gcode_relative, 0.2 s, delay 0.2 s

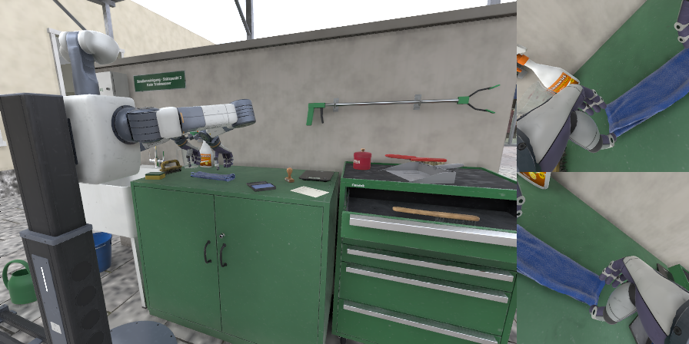R 618 -166 83, 2 0 -100, 99 -16 3, 50, tips 15 14 124, 21 80 125, 4 80 125, -12 79 121, -27 82 109. L 647 38 83, 3 -1 -100, -99 16 -3, 50, tips 15 -14 124, 21 -79 126, 4 -80 125, -13 -80 121, -27 -82 110. Base. Camera -532 -837 340, 91 36 -22, 36 -93 -2

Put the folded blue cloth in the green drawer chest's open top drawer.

T1 G91 G1 X13.6 Y-0.7 Z-22.3 A0.0 B-0.1 C1.3 S50.3
T2 G91 G1 X10.6 Y-7.2 Z-21.3 A0.4 B0.2 C1.0 S50.4
